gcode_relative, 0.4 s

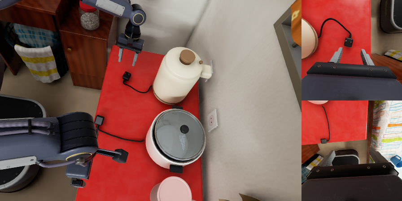R 563 -150 270, 0 0 -100, 0 -100 0, 110. L 621 360 94, -4 -33 -94, -99 14 -1, 58. Camera 635 -252 850, 14 48 -87, 98 8 20

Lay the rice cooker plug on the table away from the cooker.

T2 G91 G1 X-10.0 Y4.7 Z34.8
